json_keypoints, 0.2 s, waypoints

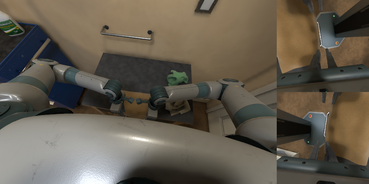R 248 -32 791, -21 9 -97, 98 -2 -21, 24. L 249 137 791, -21 -9 -97, -98 2 21, 24. Base. Camera 114 10 1470, 41 6 -91, 15 -99 0
{"right": {"points": [273.2, -42.5, 907.9, 226.5, -31.4, 795.8, 269.4, -32.3, 786.4]}, "left": {"points": [274.7, 147.0, 908.1, 227.8, 137.1, 795.9, 270.7, 136.4, 786.6]}, "base": [0.0, 0.0, 0.000]}

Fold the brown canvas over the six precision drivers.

{"right": {"points": [268.8, -43.0, 909.2, 218.0, -31.6, 798.8, 260.5, -32.5, 787.9]}, "left": {"points": [270.3, 146.5, 909.3, 219.2, 136.9, 798.9, 261.8, 136.3, 788.1]}, "base": [0.1, 0.0, 0.000]}
